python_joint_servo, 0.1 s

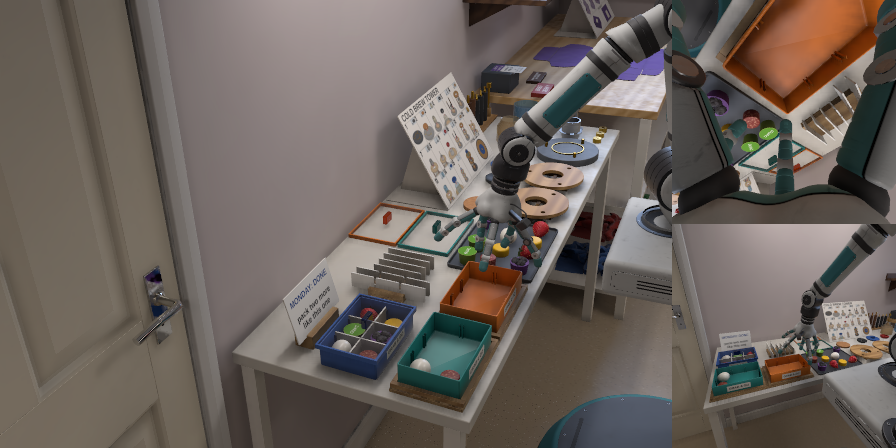R joints -24 0 136 0 32 31, 424 165 113, 19 9 -98, 98 -12 18, 157, tips 0 -119 127, 112 -36 129, 68 94 130, -12 22 156, -59 -19 147. Torso joints 584. Base. Camera -2 1631 988, 43 -77 -47, -89 -46 -6
arm.servo_j([-0.422, -0.003, 2.380, 0.002, 0.551, 0.537])
arm.gripper.move(0.157)
arm.move_thumb(0.000, -0.119, 0.127)
arm.move_index(0.112, -0.036, 0.129)
arm.move_middle(0.068, 0.094, 0.130)
arm.move_ring(-0.012, 0.022, 0.156)
arm.move_little(-0.059, -0.019, 0.147)
torso.move(0.584)
base.move(0.000, 0.000, 0.000)

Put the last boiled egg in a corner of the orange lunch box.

arm.servo_j([-0.237, -0.047, 2.437, 0.100, 0.531, 0.283])
arm.move_middle(0.069, 0.094, 0.129)
arm.move_ring(-0.012, 0.022, 0.155)
arm.move_little(-0.059, -0.019, 0.146)
